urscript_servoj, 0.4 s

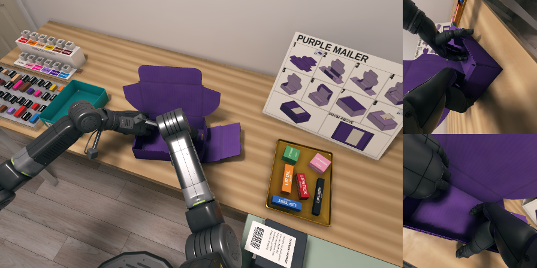R joints 41 8 -42 81 19 -88 35, 517 -49 30, -25 -2 -97, 97 8 -25, 92, tips 15 -8 124, 21 95 126, 3 104 123, -13 95 122, -28 96 106. L joints 27 19 -29 91 39 -60 -58, 543 103 33, 50 13 -86, -25 97 0, 9, tips 10 -36 123, 21 -60 123, 4 -60 125, -13 -59 122, -27 -60 109. Torso joints 335. Base. Camera 132 -253 754, 54 18 -83, 34 -94 2
servoj([0.7142, 0.1363, -0.7277, 1.4062, 0.3265, -1.5304, 0.6050]) # right
rq_move(10) # right
set_thumb([0.015, -0.008, 0.124]) # right
set_index([0.021, 0.095, 0.126]) # right
set_middle([0.003, 0.104, 0.123]) # right
set_ring([-0.013, 0.095, 0.122]) # right
set_little([-0.028, 0.096, 0.106]) # right
servoj([0.4791, 0.3237, -0.5131, 1.5949, 0.6784, -1.0465, -1.0079]) # left
rq_move(231) # left
set_thumb([0.010, -0.036, 0.123]) # left
set_index([0.021, -0.060, 0.123]) # left
set_middle([0.004, -0.060, 0.125]) # left
set_ring([-0.013, -0.059, 0.122]) # left
set_little([-0.027, -0.060, 0.109]) # left
set_torso([0.335])
set_base([0.000, 0.000, 0.0000])

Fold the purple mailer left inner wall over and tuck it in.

servoj([0.7121, 0.1323, -0.7269, 1.3808, 0.3404, -1.5323, 0.5969]) # right
rq_move(64) # right
set_thumb([0.015, 0.004, 0.126]) # right
set_index([0.021, 0.093, 0.127]) # right
set_middle([0.004, 0.099, 0.125]) # right
set_ring([-0.013, 0.094, 0.122]) # right
set_little([-0.028, 0.095, 0.107]) # right
servoj([0.6156, 0.2873, -0.4940, 1.3995, 0.8784, -1.2448, -0.9877]) # left
rq_move(255) # left
set_thumb([0.013, -0.039, 0.122]) # left
set_index([0.021, -0.059, 0.123]) # left
set_middle([0.004, -0.058, 0.125]) # left
set_ring([-0.013, -0.058, 0.122]) # left
set_base([0.000, 0.000, -0.0002])
